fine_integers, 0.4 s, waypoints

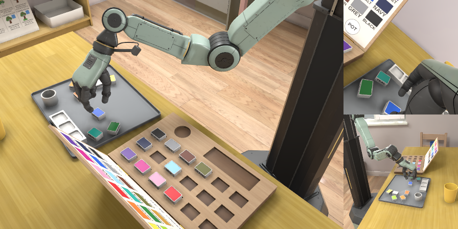R 693 -223 931, 0 0 -100, 94 33 0, 21, tips 20 28 148, 20 84 150, 8 52 89, -13 48 80. Base. Camera 865 564 1607, -36 -64 -68, -87 49 0
69299,-22252,93091,-18159,-25631,16,2136,1969,2775,14842,2010,8412,15012,799,5230,8939,-1342,4850,7988,0,0,0

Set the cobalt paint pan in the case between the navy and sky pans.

69455,-23106,92090,-18822,-25146,15,2189,1968,2735,14838,1995,8433,15009,791,5298,8933,-1341,4859,7990,-3,0,0
